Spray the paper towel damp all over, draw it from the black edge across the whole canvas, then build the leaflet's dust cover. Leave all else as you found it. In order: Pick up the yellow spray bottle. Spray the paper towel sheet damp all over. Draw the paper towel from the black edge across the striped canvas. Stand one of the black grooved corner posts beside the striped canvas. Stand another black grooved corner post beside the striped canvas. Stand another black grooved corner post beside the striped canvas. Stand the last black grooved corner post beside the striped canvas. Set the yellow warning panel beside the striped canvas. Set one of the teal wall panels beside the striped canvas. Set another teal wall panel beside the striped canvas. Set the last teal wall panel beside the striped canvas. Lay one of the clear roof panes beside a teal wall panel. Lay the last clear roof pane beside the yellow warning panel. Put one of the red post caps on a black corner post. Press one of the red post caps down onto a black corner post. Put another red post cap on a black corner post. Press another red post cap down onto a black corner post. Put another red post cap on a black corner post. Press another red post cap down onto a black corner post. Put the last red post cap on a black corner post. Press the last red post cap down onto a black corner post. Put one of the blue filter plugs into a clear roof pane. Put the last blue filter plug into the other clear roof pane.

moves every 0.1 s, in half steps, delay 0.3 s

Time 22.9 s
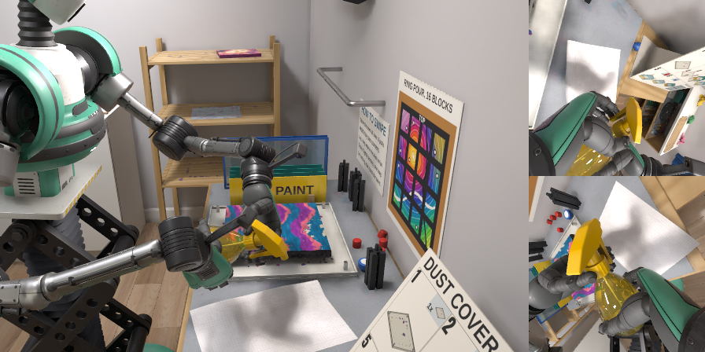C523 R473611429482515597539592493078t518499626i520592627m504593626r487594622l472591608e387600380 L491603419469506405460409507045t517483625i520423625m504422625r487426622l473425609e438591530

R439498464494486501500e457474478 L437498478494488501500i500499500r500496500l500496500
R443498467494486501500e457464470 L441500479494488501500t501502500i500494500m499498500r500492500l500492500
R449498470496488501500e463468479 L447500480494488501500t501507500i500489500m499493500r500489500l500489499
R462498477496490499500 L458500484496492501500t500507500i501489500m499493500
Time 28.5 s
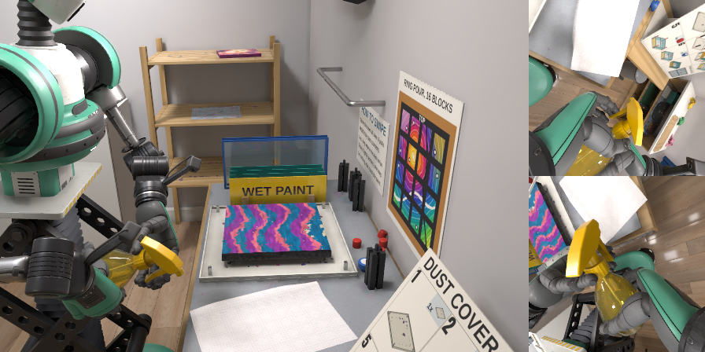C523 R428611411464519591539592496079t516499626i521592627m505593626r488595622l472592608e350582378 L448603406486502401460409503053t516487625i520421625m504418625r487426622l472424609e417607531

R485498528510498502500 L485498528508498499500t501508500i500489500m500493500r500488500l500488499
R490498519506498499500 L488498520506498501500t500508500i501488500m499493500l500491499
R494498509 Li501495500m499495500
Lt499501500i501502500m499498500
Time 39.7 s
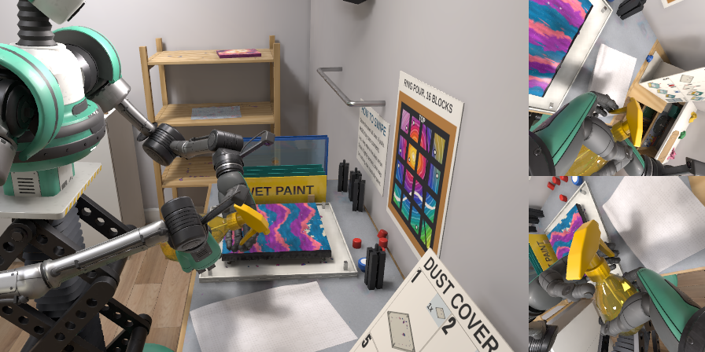C523 R465610441464518592541591498078t514499625i521591627m504593626r488596622l472591608e390592372 L484602435486506401459409500075t515498624i521409626m504407625r487408622l472407608e428599547

R521500496495508495500 L525492562519530487500m500497500
R547504488486520487500 L526496537525542484500m500496500
R572506483477530482500 L524496523528546483500m500497500
R589508480473536479500 L523494520528546483500
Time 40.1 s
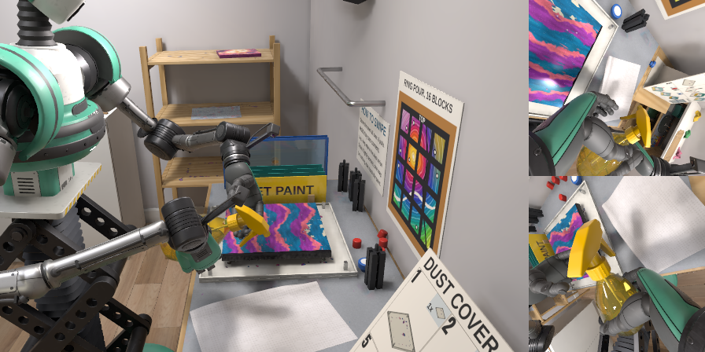C523 R466611441465518592541591498078t516499626i520591627m504593626r487595623l473593608e391592372 L487602450479513403455411498073t515498624i521409626m504412625r487408622l472407608e430595556

R597510479470540474500 L523494520528546481500
R599510480468542474500 L523494520528548481500
R599510482468542474500t499536500r502493500 L521496518528548481500
R599512482468542474500 L521496516528546481500
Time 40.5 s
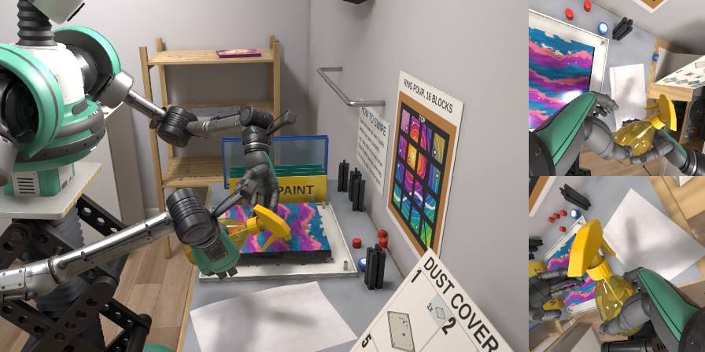C523 R480613437485533593549584478078t516499626i520592627m504593626r487595623l473592608e394592372 L491602455455532417445417498074t515498624i521409626m504409625r487408622l472407608e438587553

R599514482468542474500 L521496516530546481500
R599512482468542474500 L519494518528546479500
R601512484468542474500 L517494517526546478500
R600512486468542474500 L517496519523548476500
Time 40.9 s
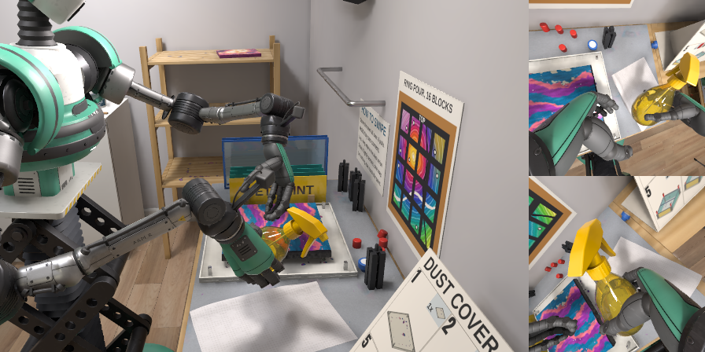C523 R502616433519553583552566446078t516499626i520592627m504593626r488595623l473592608e402593374 L495603460437554444434425503074t515498624i521409626m504409625r487408622l472407608e448576546

R600514486468542474500 L517498517519548473500
R600514486469542472500 L517498519513548472500
R602514488469542472500 L515496519507548471500e503482517
R600514488468542474500t498535499i500486501 L512498521504548468500
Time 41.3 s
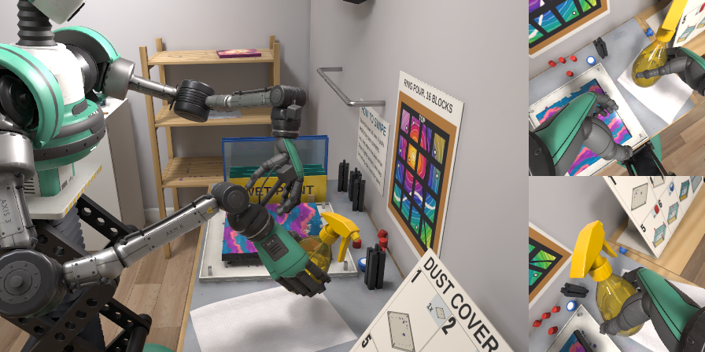C523 R527621427555563556540539417077t516500626i520591627m504594627r488595622l473592608e416600389 L499603465435574483424437517074t515498624i521409626m504409625r487408622l472407608e453565539

R595516491470538476500 L510498522500546467500
R587518492474536477500 L510498522496544469500
R564522494479526482500 L510498522493542470500
R535526498488514490500 L510498522494544468500
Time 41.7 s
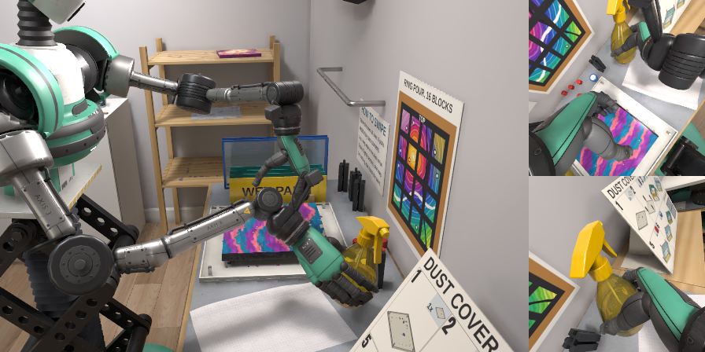C523 R547624423576560527521516404077t516500626i520591627m504593627r488595622l473592608e427600403 L503603470449586505422451538074t515498624i521409626m504409625r487408622l472407608e454562542

R513526498495508495500 L508500522494546468500
R502518500 L508500522494546468500
R500508500498502500500 L510500524494546468500
L510500524494546466500
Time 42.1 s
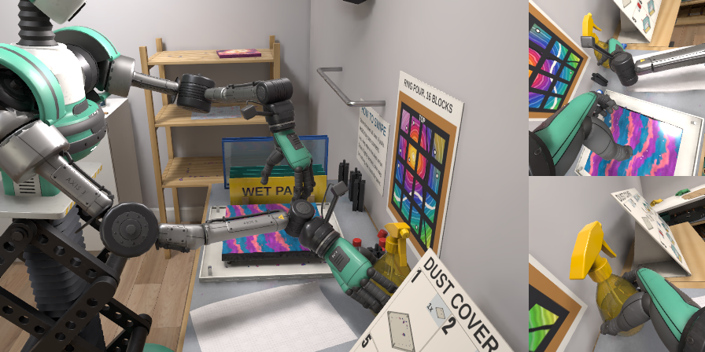C523 R561629421585552504504500400077t514500626i521591627m504593627r488595622l473592608e440594418 L506603475473595514429470564074t515498624i521409626m504409625r487408622l472407608e452564551

R500500500 L510500524494546468500
L510500524493544470500
L509500520494534477500
R498496500 L506502513497522483500
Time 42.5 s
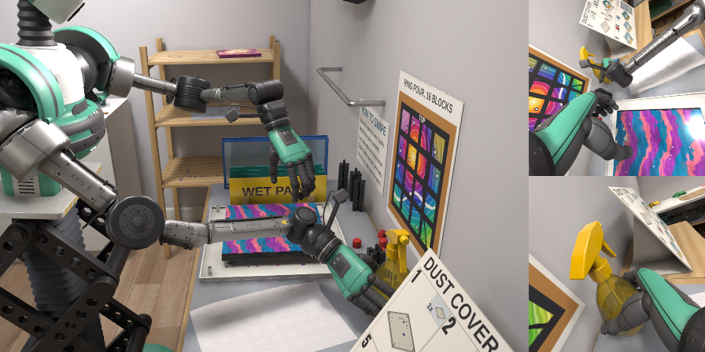C523 R562632421586551501502499400077t514500626i521591627m504593627r488595622l473592608e441593421 L510604479502599514449489585074t515498624i521409626m504409625r487408622l472407608e448567561

L503500507500514490500
L501500504499508494500
L500500502498504498500
hold
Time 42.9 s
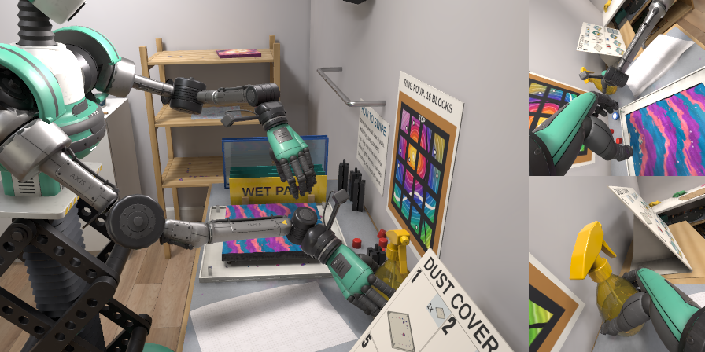C523 R562632421586551501502499400077t514500626i521591627m504593627r488595622l473592608e441593421 L513604483523597506472500596074t515498624i521409626m504409625r487408622l472407608e443569568

hold
hold
hold
hold
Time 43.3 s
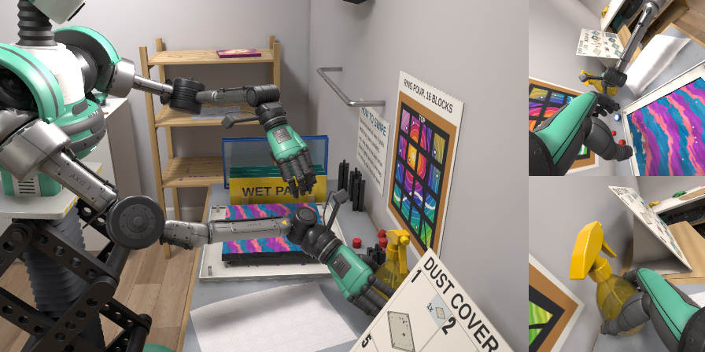C523 R562632420586551501502499400077t514500626i521591627m504593627r488595622l473592608e441593421 L513604483525597505475501597074t515498624i521409626m504409625r487408622l472407608e443570568

R498496502t500535500i499487501r500492501
hold
R498496500
hold
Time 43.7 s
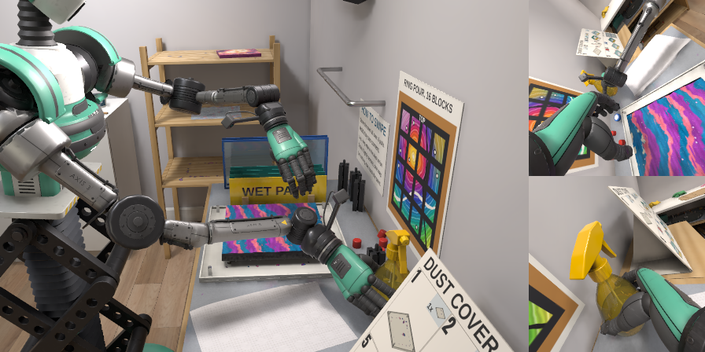C523 R562632420586551501502499400077t514500626i521591627m504593627r488595622l473592608e441593421 L513604483525597505475501597074t515498624i521409626m504409625r487408622l472407608e443570568

hold
R500500502
R500502502500498502500 L498498502
R498504502
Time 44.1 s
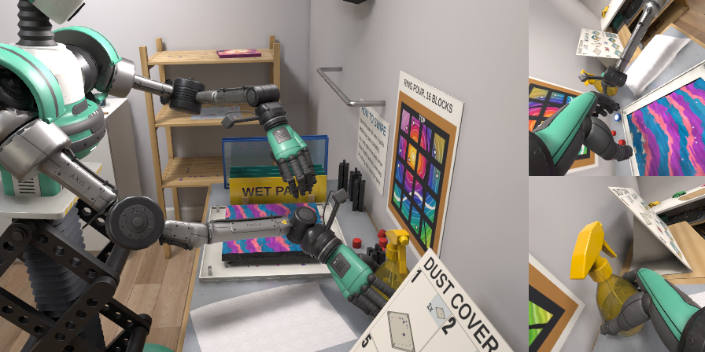C523 R562632420586551501502499400077t514500626i520591627m503593627r487595623l473592608e441593420 L513604483525597505475501597074t515498624i521409626m504409625r487408622l472407608e443570568

R498506502502498502500
R498506502
R498506502
R498498500
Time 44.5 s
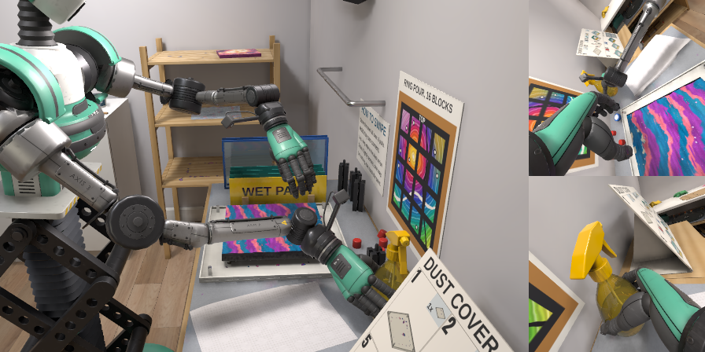C523 R562633421585552502503499400077t514500626i520591627m503593627r487595623l473592608e441593421 L513604484525597505475501597074t515498624i521409626m504409625r487408622l472407608e443570568

hold
hold
hold
hold
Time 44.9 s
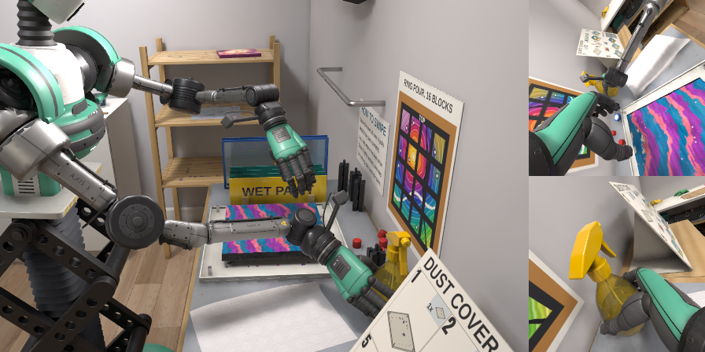C523 R562633421585553503504500400077t515500626i520591627m504593627r487595623l473592608e441593421 L513604484525597505475501597074t515498624i521409626m504409625r487408622l472407608e443570568

hold
Rt499525501i500491501m501486499r501495500
Rt500507501i500497500m500496500r500498500
Rt500499500i500501500m500501500r500501500l500501500
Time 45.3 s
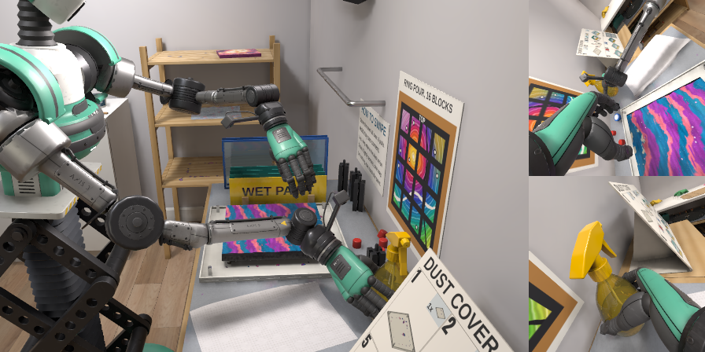C523 R562633421585553503503500400077t515500626i520591627m504593627r487595623l473592608e441593421 L513604484525597505475501597074t515498624i521409626m504409625r487408622l472407608e443570568

Rt500499500m500501500r500501500l500502500
Rt500499500i500502500m500502500r500502500l500502499
Ri500502500m500502500r500503500l500502499
Rt500495499i500507499m500509500r500507500l500507497
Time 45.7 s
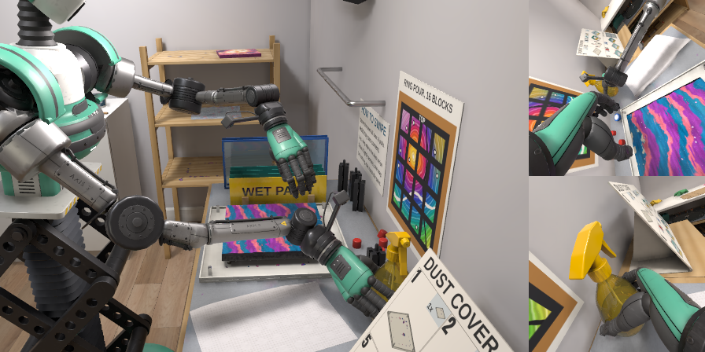C523 R562633421585552503503500400081t515497625i521592627m503594627r487596622l473592608e441593421 L513604484525597505475501597074t515498624i521409626m504409625r487408622l472407608e443570568

Rt500486494i500517494m500515496r500513497l499515493
Rt501484493i500517493r500512496l499515492
Rt501492496i500509496l499509495
Rt500500499m501503499
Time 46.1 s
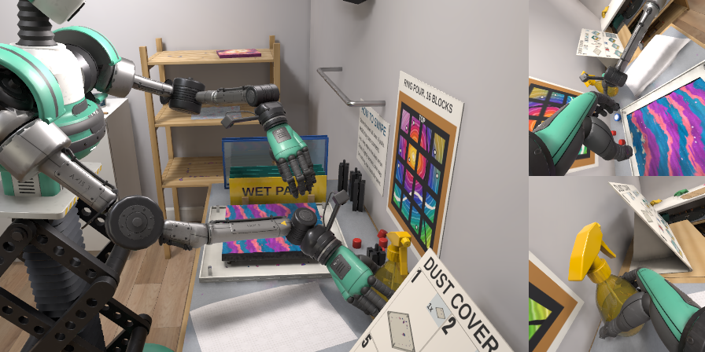C523 R562633421585552503503500400089t515494625i521597627m503599627r487600623l473593608e441593421 L513604484525597505475501597074t515498624i521409626m504409625r487408622l472407608e443570568

Rt500503501l499503498
Rt500502501
hold
Rt500499499
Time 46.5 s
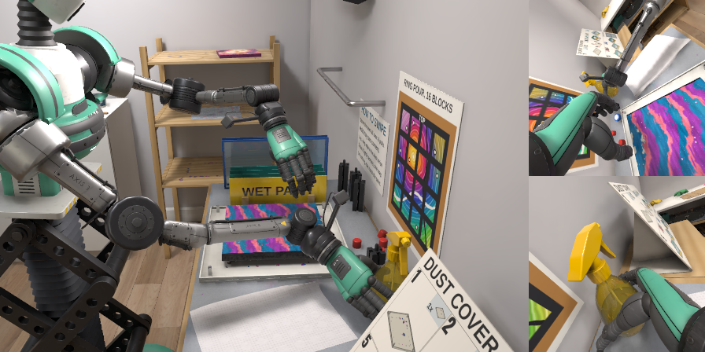C523 R562633421585552503503500400096t515481619i520608623m504611623r487612619l472607600e441593420 L513604484525597505475501597074t515498624i521409626m504409625r487408622l472407608e443570568

hold
hold
hold
R482488499
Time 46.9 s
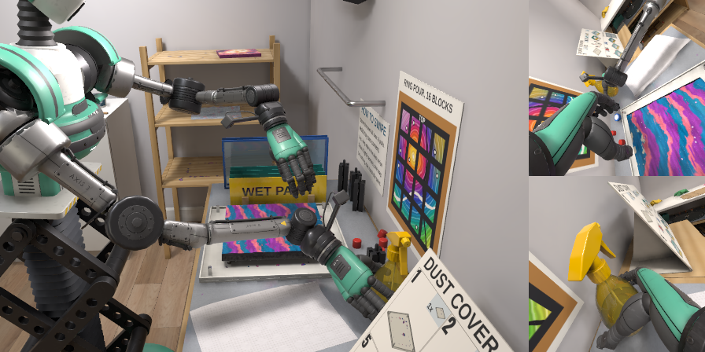C523 R562633421585552503503500400096t515483620i520607623m504612623r487612619l472610599e441593420 L513604484525597505475501597074t515498624i521409626m504409625r487408622l472407608e443570568

R460474499
R438462497
R425456496
R427456497
R435460498e454520461
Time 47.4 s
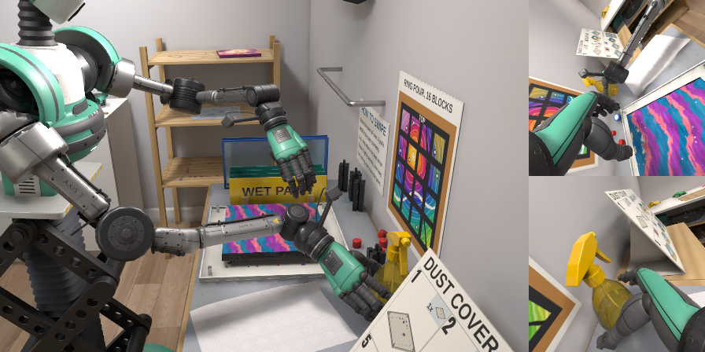C523 R556630421585553503503500400096t515482620i520607623m504612623r487612619l472610599e437596417 L513604484525597505475501597074t515498624i521409626m504409625r487408622l472407608e443570568

R451468499
R465478500
R482488501
R492496499
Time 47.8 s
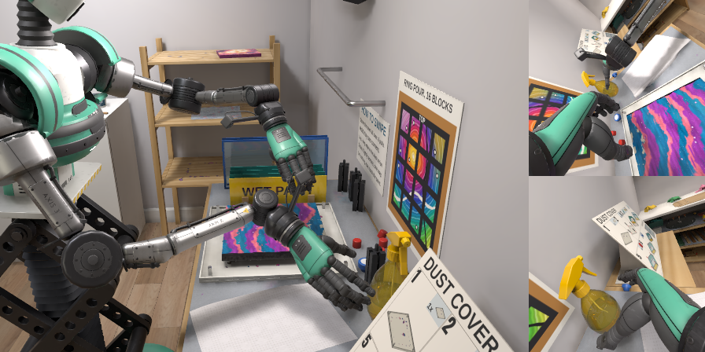C523 R541620420585552503504500400096t515482620i520607623m504612623r487612619l472610599e424604407 L513604484525597505475501597074t515498624i521409626m504409625r487408622l472407608e443570568

hold
hold
hold
hold
Rm500499500
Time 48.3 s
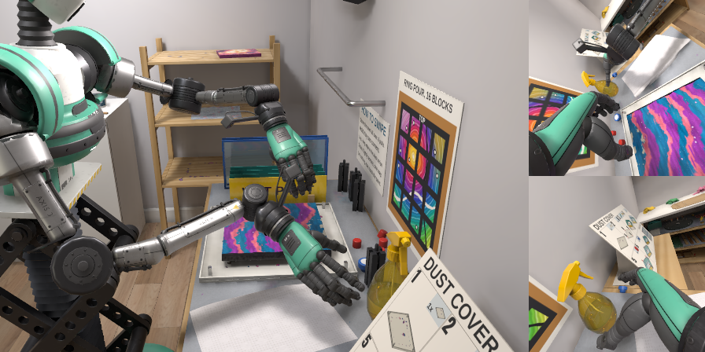C523 R538619420585552503504500400096t515482620i520607623m504612623r487612619l472610599e422604406 L513604484525597505475501597074t515498624i521409626m504409625r487408622l472407608e443570568

Rt500501501i499503499m499483500r500492502
Rt500503502i497500500m500453489r501459498l502478508
Rt500505502i495498500m501440467r502433473l505444501
Rt500505502m502453454r503442454l507433474
Rr502471453l506455456
Rt500501501i499500500r501494473l502485463
